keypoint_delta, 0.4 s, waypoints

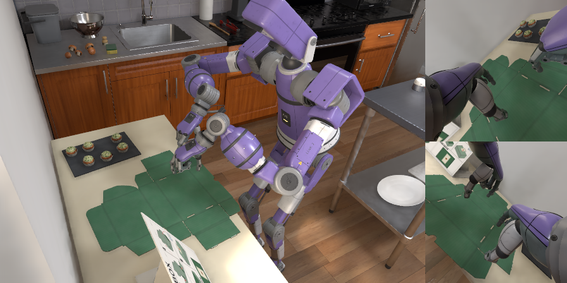R -59 812 1032, -6 100 -6, -68 -9 -73, 47, tips 15 4 124, 16 88 123, 6 44 74, -10 40 66. L -56 805 890, 0 100 -1, 97 0 26, 48, tips 15 -4 124, 16 -89 123, 6 -44 74, -10 -40 67. Base. Camera 1772, 3 60 80, 100 -5 0

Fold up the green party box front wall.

R535516472489499486514502510t500512483i500488485m500500501r500500500 L497511488485500481515500521t500488483i500512484m500500500r500500500 B500500500
